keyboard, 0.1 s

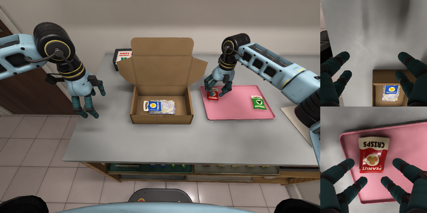R 261 494 437, 0 100 -7, 100 -1 -9, 61, tips 19 -39 131, 19 39 131, -19 21 132, -19 -19 132. L -229 391 290, 1 100 0, 1 0 100, 78, tips 19 48 131, 19 -47 131, -19 -47 131, -19 47 131. Base. Head 1 55. Camera 1341, 0 82 58, 100 0 0

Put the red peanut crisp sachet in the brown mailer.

R> f4 s1 i1 e1 x1
